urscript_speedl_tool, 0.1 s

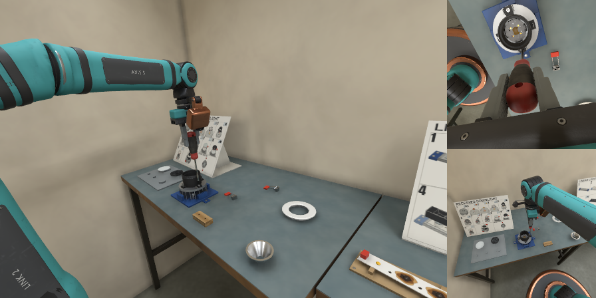R -134 173 734, -1 100 1, 82 0 57, 31. Camera 399, -3 28 96, 99 11 0

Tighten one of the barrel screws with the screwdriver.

speedl(in_tool([-0.002, -0.010, -0.003, 0.07, -0.01, -1.97]), a=5)
rq_move(205)
